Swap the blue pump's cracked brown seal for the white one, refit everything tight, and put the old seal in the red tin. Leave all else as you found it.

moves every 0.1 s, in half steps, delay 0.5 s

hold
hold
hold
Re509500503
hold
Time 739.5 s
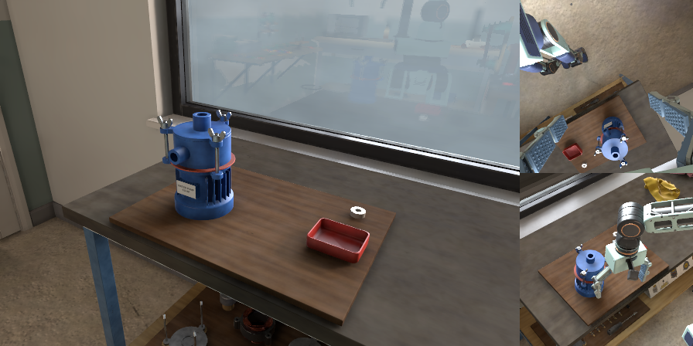C526 R414505379500600500431500573138e434417295

hold
Re511500503
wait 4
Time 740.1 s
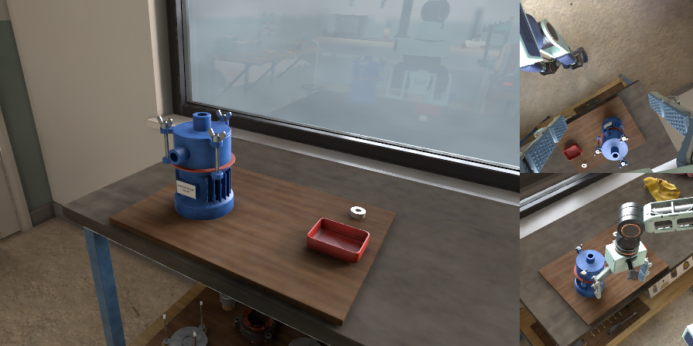C526 R414505379500600500431500573138e435417296

B508501500
B523503500
B536505500
B540506500
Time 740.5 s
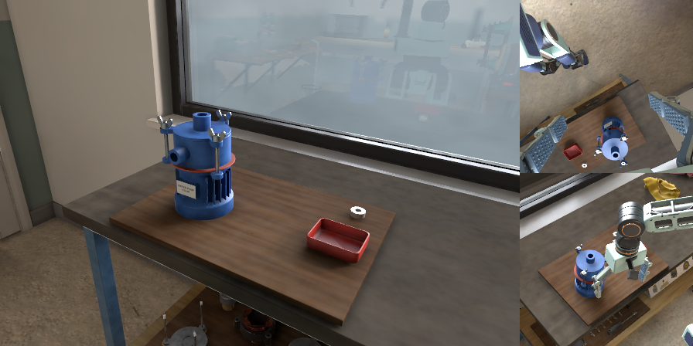C526 R414505379500600500431500573138e436417296

B534505500
B518503500
hold
hold
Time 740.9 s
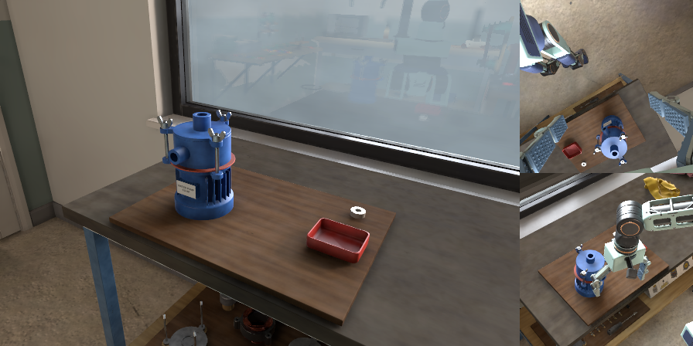C526 R418504383500600500431500572138e442417302

hold
hold
hold
hold
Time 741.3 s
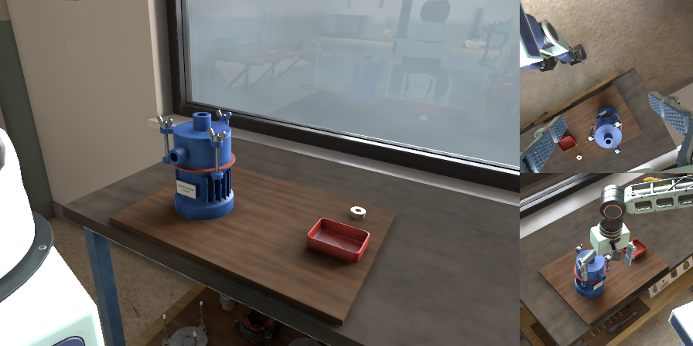C526 R426505394500600499431501573138e448417310

R506498506500506500460
R517502517500514500460
R534532534501530501460
R552566550501546501460
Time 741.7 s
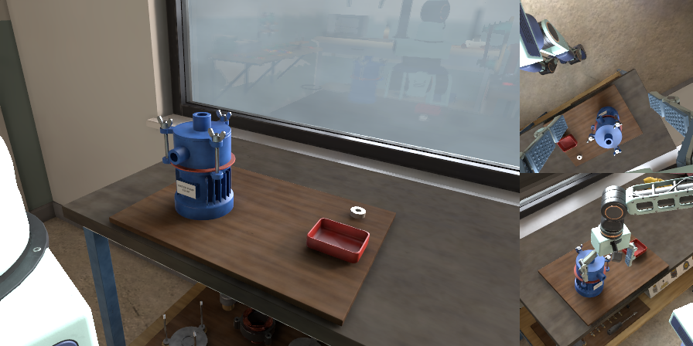C526 R425505393500600500431500573138e447417310

R564586560500554500460
R567592563500556500460
R564590563501556499460
R567592563501558499460
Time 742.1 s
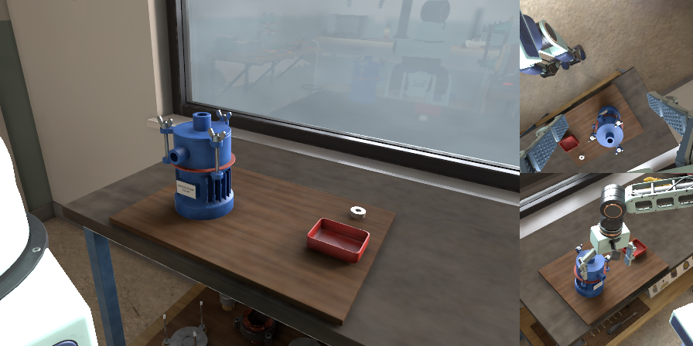C526 R427505395500600500437500578126e448417313

R564590560503556500500
R559580554503552500500
R541556541503538500500
R524534527503522500500
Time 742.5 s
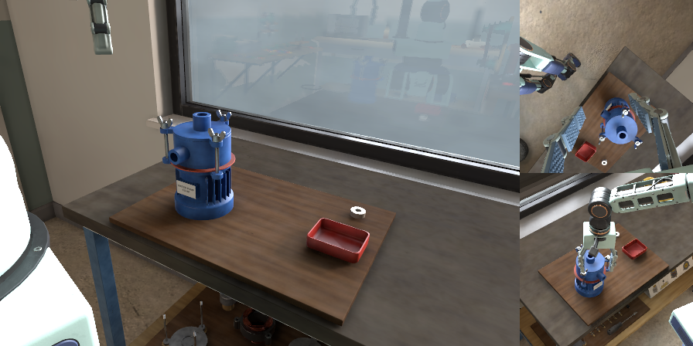C526 R441524408500600499473501596069e452423329

R511514511501510499500
R503504503
hold
R500500500
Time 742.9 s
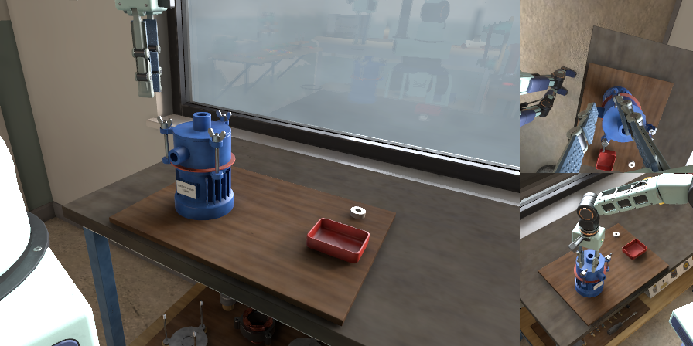C526 R454542420500600499512501599036e455432343

R500504500
R499524501
R494544503
R494550503501500501500
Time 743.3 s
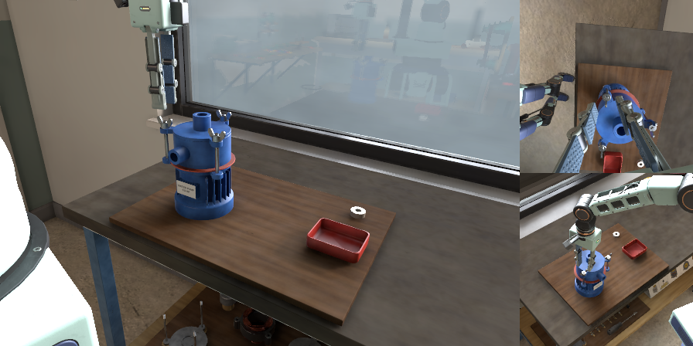C526 R457545422500600499519500598036e455433345

R499542501501492501472
R501524499501454499500
R500508500501412499500
R500500500500392500500
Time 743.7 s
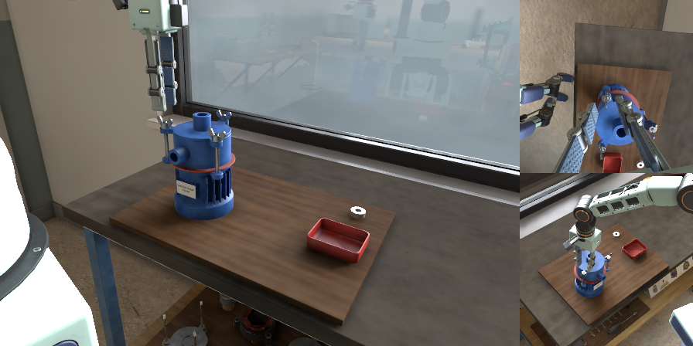C526 R456549422500600500519500598036e455435348

R501498501500388500500
R500498503500388500500
R499498501501390499500
R499498501501390499500
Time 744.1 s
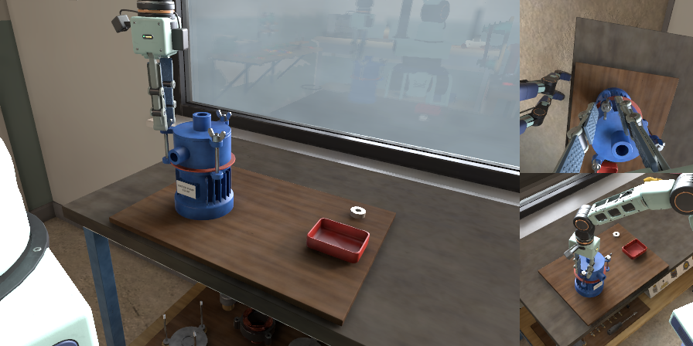C526 R456556423500600500495500600025e458437350

R500498503500388500510
R500498503500390500507e540512500
R499498501501390499500
R500500500501392499500
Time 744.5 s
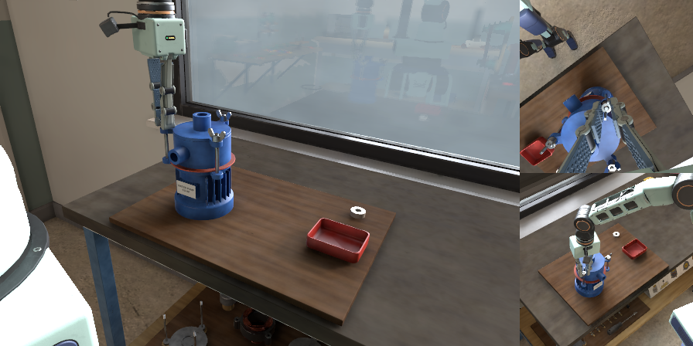C526 R456557422500600500423500563016e464438349

R497500500499390499500
R499500499499388499500
R500500500500390500500
R500500500500390500500
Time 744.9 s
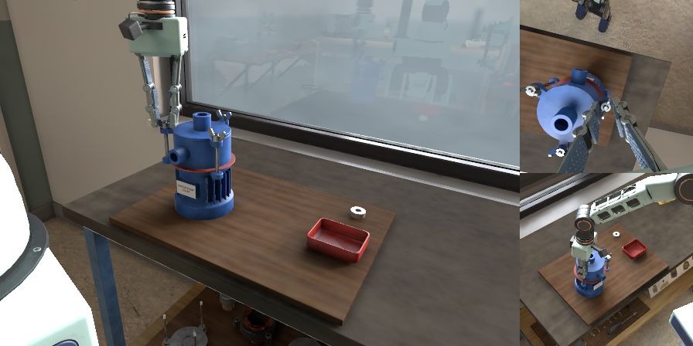C526 R456556423500600500401500484023e472440349

R500500500500388500500e542524502
R500500500500390500500
R500500500500390500500
R501500501500390500500
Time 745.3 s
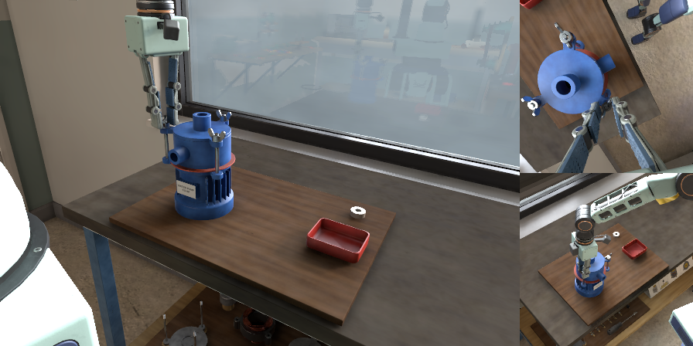C526 R456556423500600500446501416023e479443349

R501500501500390500500
R501500501501390499500
R501500501501388499500
R499500501500390500500e533534504
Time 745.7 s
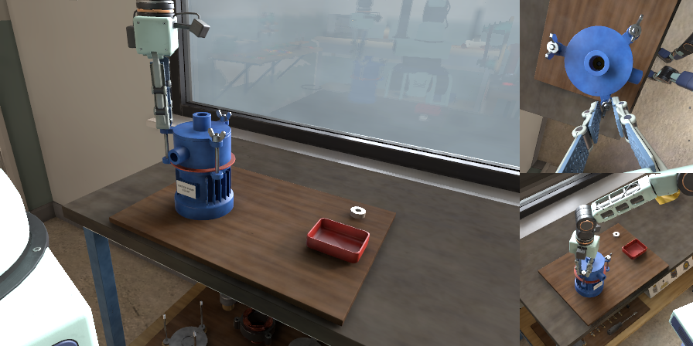C526 R456556423500600500527500404023e487448350

R499500501500406500500
R499500501500486500500
R499502501500572500524
R499502499499612501500
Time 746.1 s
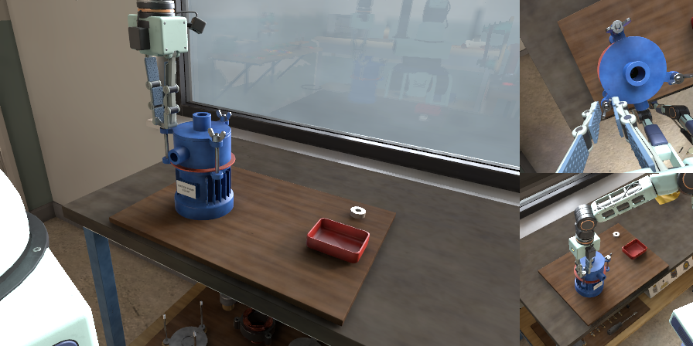C526 R456556423500600500590500456023e494453350

R500500497500620503500e473472496
R501498499501616501500
R500500500500618500500
R499500501500620500500
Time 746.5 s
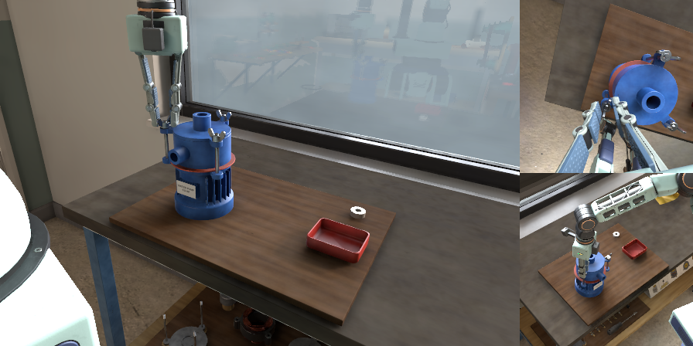C526 R456556423500600500598500479024e495455350

R500500500500620500500
R501500499499618501500
R500500500499616501500e470484499
R499500501500618500500
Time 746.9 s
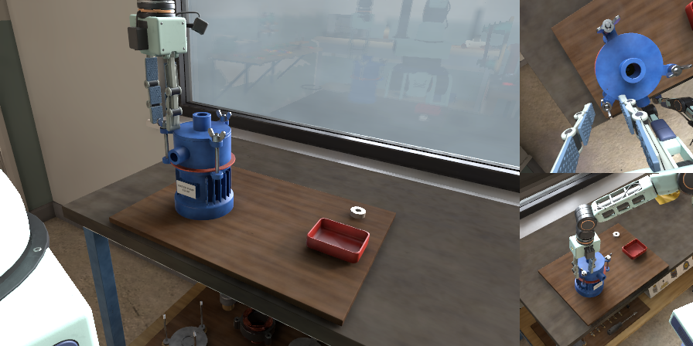C526 R456556423500600501554501416047e488448350

R500500500500618500500
R499500499500616500500
R500500500501618501500
R500500500501620501500
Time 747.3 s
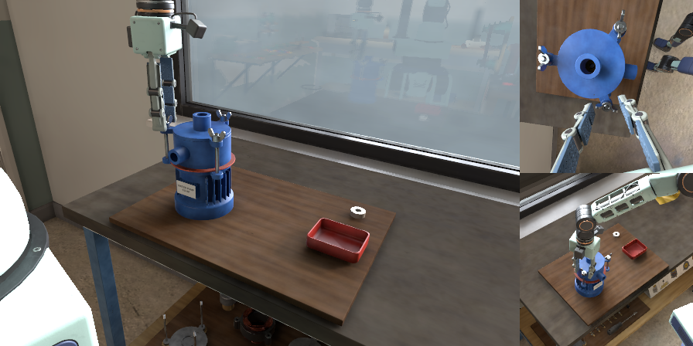C526 R456556423500600500466500406047e480443349

R500500500499616501500
R500500500499620501500
R500500500500616500500
R500500500500616500500e472494500
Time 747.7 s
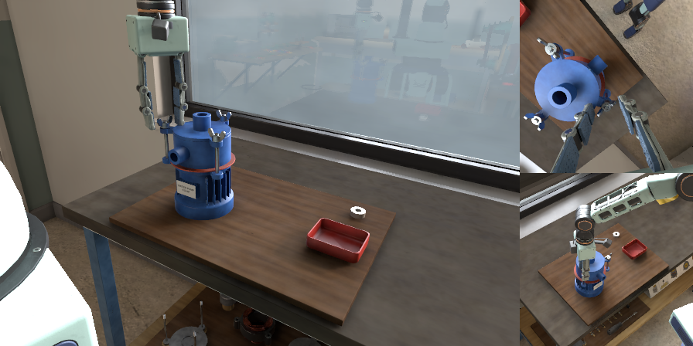C526 R456556423500600500406500467047e471439349

R500500500500618500500
R500500500500620500500
R499500499500616500500
R500500500501616501500
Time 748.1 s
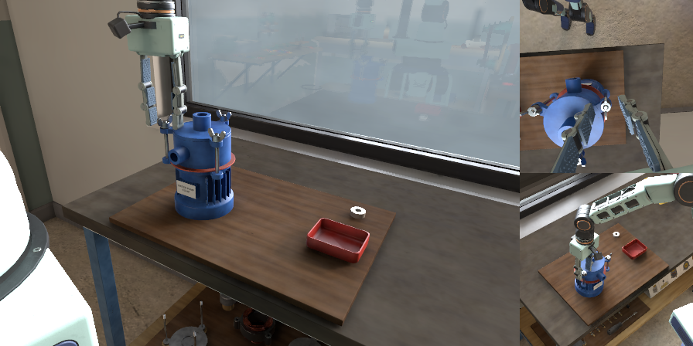C526 R456556423500600500422500563047e463437349

R500500500501618501500
R500500500499618501500
R500500500499618501500
R500500500500620500500
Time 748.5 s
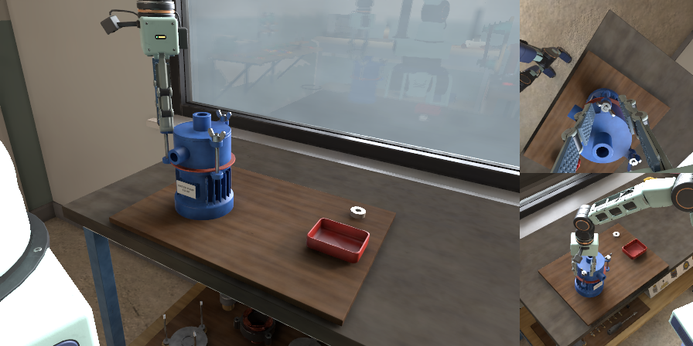C526 R456556423500600500489500599047e456436350

R499500499500610500476
R500500500500570500500
hold
hold
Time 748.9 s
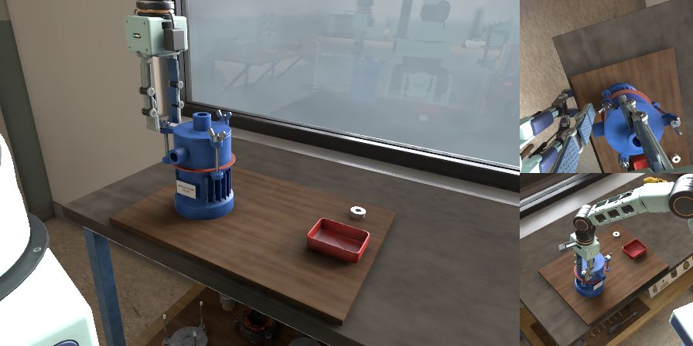C526 R456556423500600500578500563047e449436350

hold
hold
hold
hold
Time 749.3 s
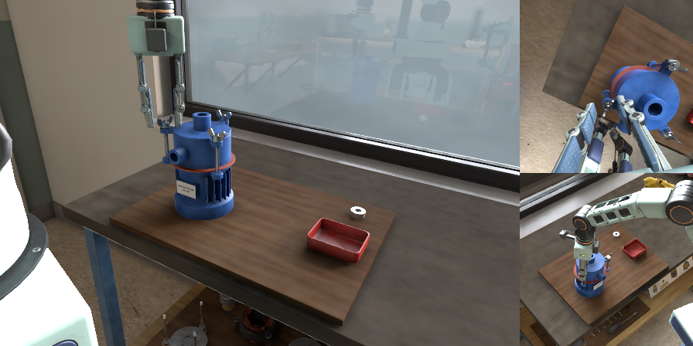C526 R456556423500600500599500514029e445437350

R497500500
hold
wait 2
R497500500500450500500
R497500497500400500500e535496498
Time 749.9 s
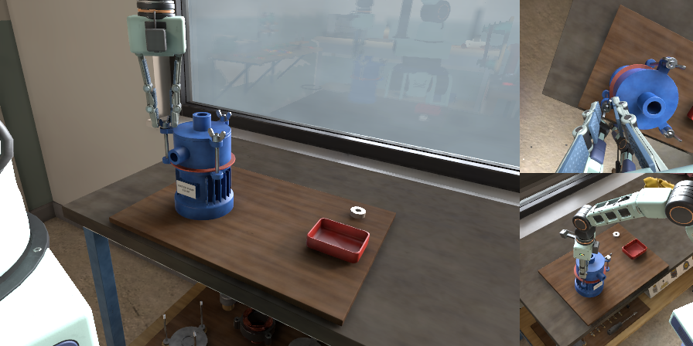C526 R456556423500600500599500515024e445437350

R499500499500382500500
R500500500500382500500
R497500500500380500500
R497500500500382500500
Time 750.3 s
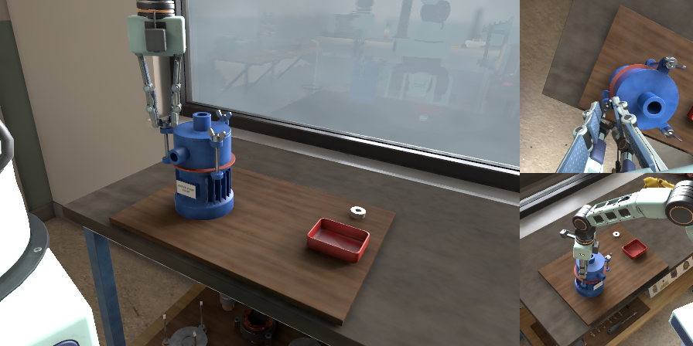C526 R456556423500600500598500519024e446436350

R499500501500382500500
R500500500500380500500
R499500499500382500500
R500500500501382499500
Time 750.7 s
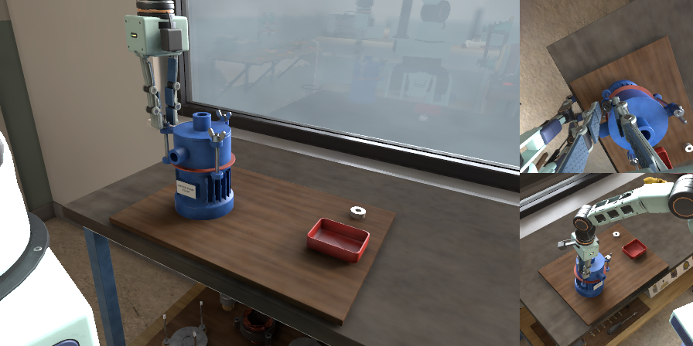C526 R456556422500600500547500588024e454436350

R500500500501384499500
R501500501500382500500e540510500
R500500503499382499500
R500500503500382500500
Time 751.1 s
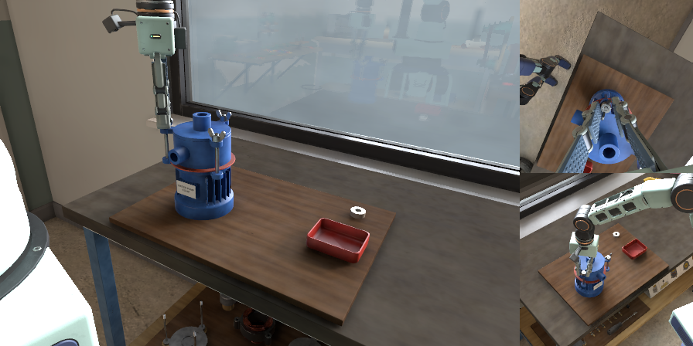C526 R455556423500600500460500592024e460437349

R499500501500382500500
R499498501500380500500
R499500501500382500500e541516501
R499500501500380500500
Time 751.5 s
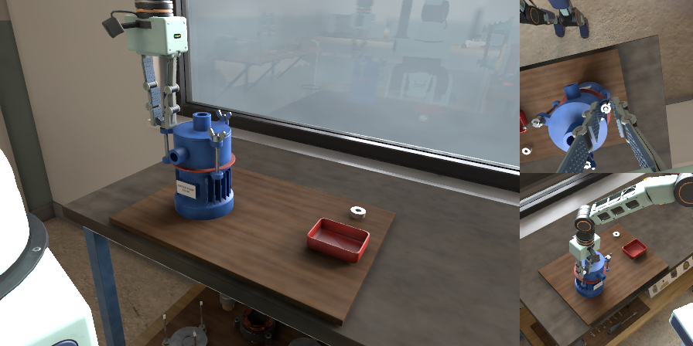C526 R456556422500600500404500527024e468438349

R499500501500382500500
R497500500500382500500
R497500500500380500500
R500500500500382500500e541526501
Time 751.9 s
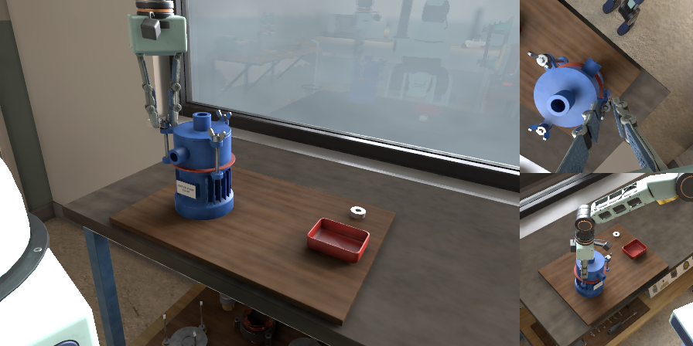C526 R456556422500600500419500442024e476441349

R500500500500380500500
R500500500501382499500
R500500500501382499500
R500500500500382500500e535532504
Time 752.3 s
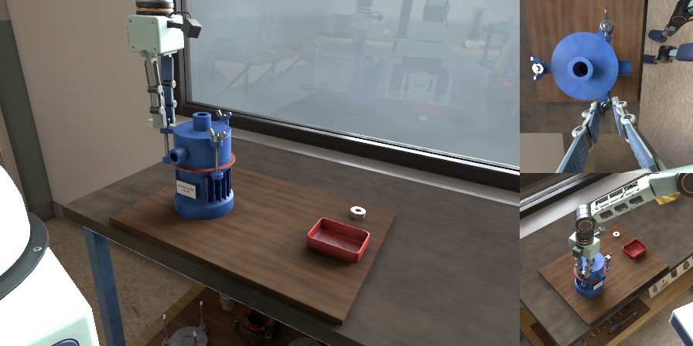C526 R455556423500600500495500400024e484445350

R500500503500380500500
R500500503500398500500
R499502501500480500500
R497502500501570501524
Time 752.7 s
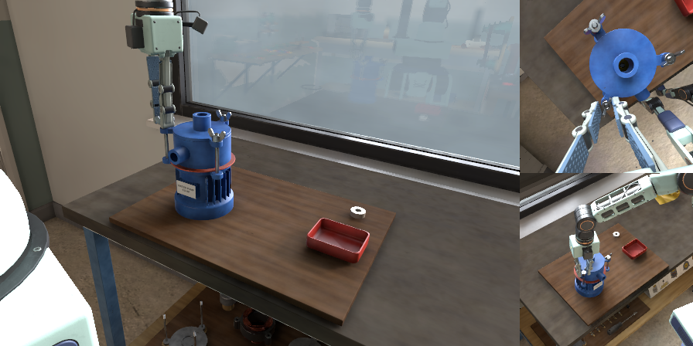C526 R455556422500600500575500434024e491451350

R499500499499612501500e475474497
R500500500499618501500
R501500501500620500500
R500500500500618500500
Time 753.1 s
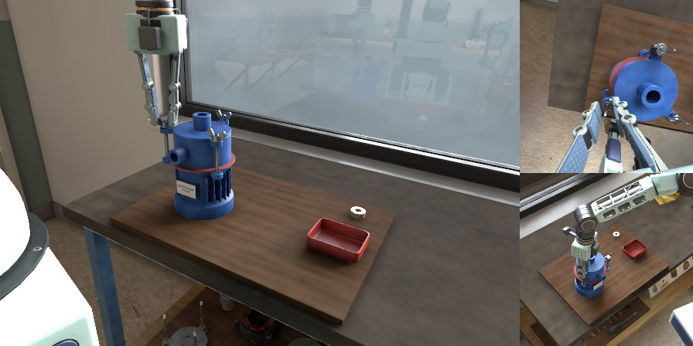C526 R456555423500600500600500503024e496456350

R499500499501618501500
R500500500501618501500e470478496
R500500500499618501500
R500500500499616501500
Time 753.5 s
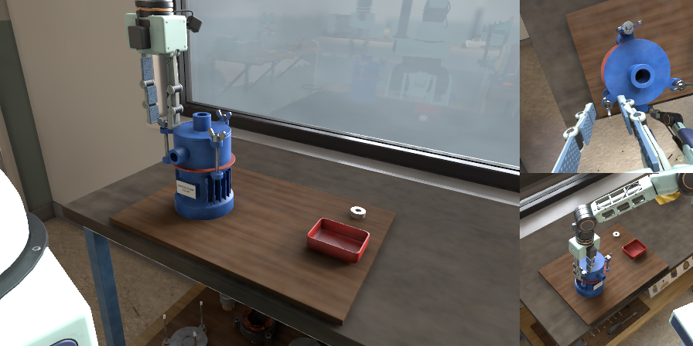C526 R455556423500600500571500430048e489449350

R501500499500620500500
R501498499500618500500
R500500500500620500500
R500500500500618500500
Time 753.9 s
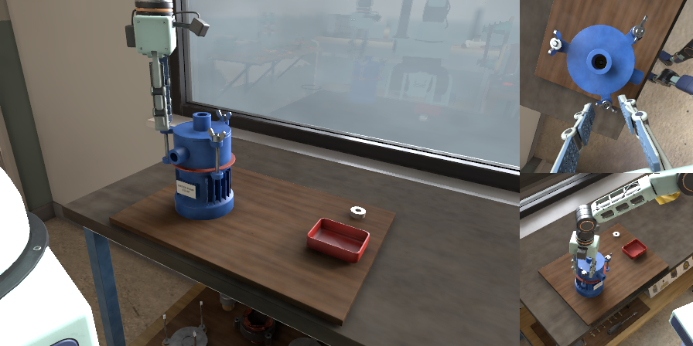C526 R455556423500600501489501401048e482444349

R500500500501618501500
R500500500500620503500
R500500500499618501500
R500500500500618500500e472494500
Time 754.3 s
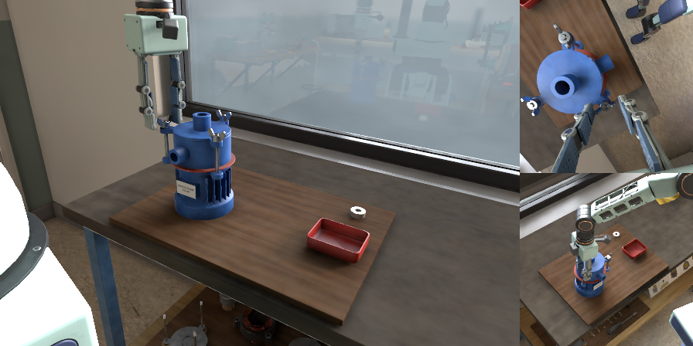C526 R456556422500600500416500446048e473440349

R500500500500618500500
R501500499500618500500
R500500500500616500500
R500500500501616501500
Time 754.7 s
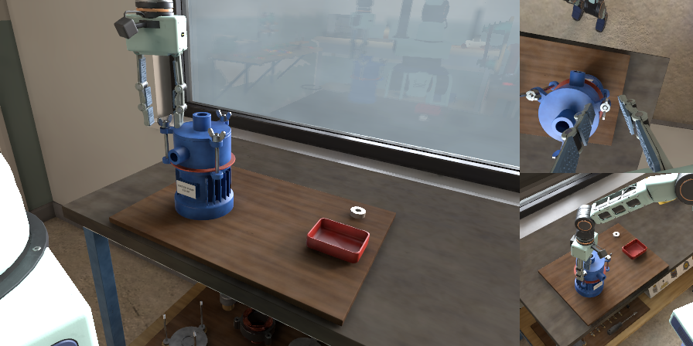C526 R456556422500600500410500543048e465438349

R501500501501618501500
R500500500499620501500
R500500500499618501500
R500500500500616500500
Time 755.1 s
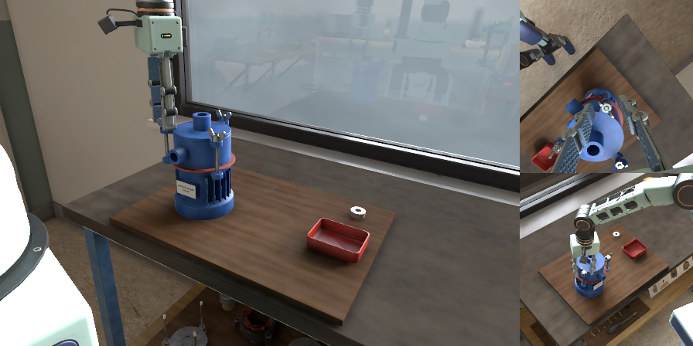C526 R456556422500600500467500594048e459436349

R500500500500618500500
R500500500500608500476
R500500500500566500500
R501500499500524500500
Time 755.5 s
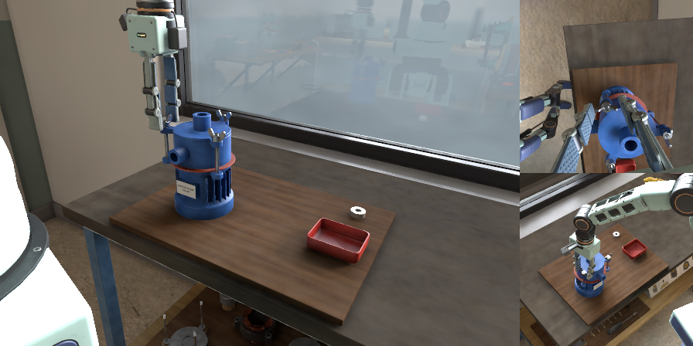C526 R456556423500600500553500585048e451436350

hold
hold
hold
hold
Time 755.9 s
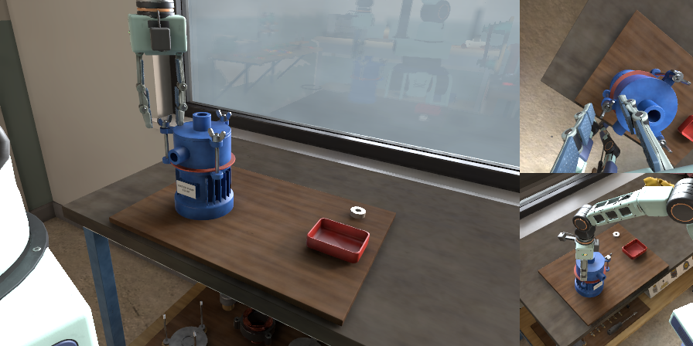C526 R456556423500600500598500519044e445436350

hold
R499500501500450500500
R497500500500400500500
R497500500500380500500
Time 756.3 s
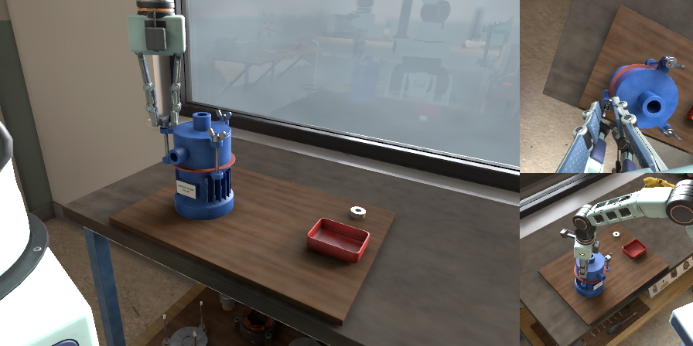C526 R456556422500600500599500515024e445436350

R497500500500382500500e538500498
R497500500500380500500
R499500501500382500500
R497500500500382500500
R497500500501380499500
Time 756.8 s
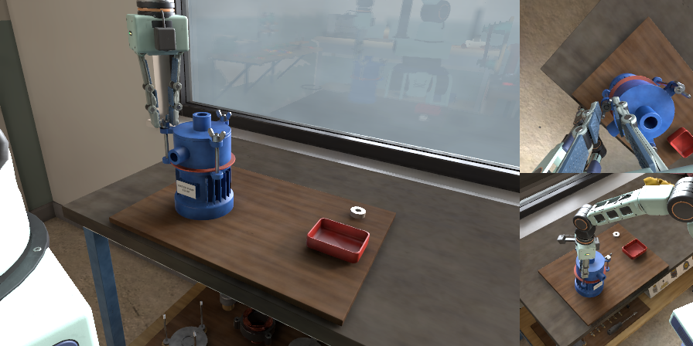C526 R456556422500600500574500567024e450436350

R500500500501382499500
R500500500500380500500
R500500500499384499500
R500500500500380500500e541510501
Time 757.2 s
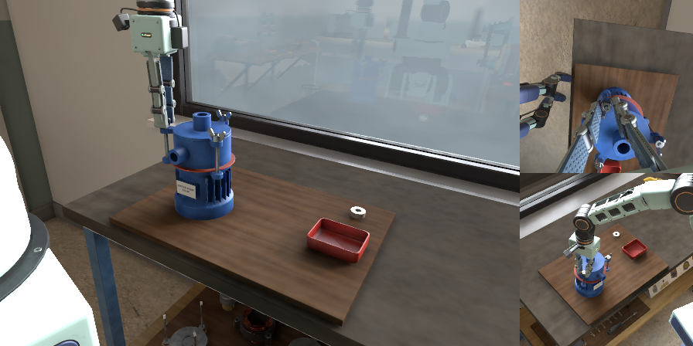C526 R456555423500600500493500600024e457436349

R501500501500382500500
R500500503500380500500
R497500503500384500500
R499500501500382500500
